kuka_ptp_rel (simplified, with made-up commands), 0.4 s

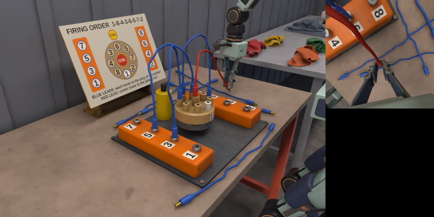R joints 3 30 -1 116 3 33 -80, 467 -19 880, 2 2 -100, 96 -27 1, 16. Torso joints 364. Base. Camera -32 1007 1311, 58 -68 -45, -76 -65 0

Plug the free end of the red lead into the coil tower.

PTP_REL {A1 4.82, A2 -14.09, A3 4.48, A4 4.64, A5 2.61, A6 6.63, A7 -10.20}
GRIP(0.0)
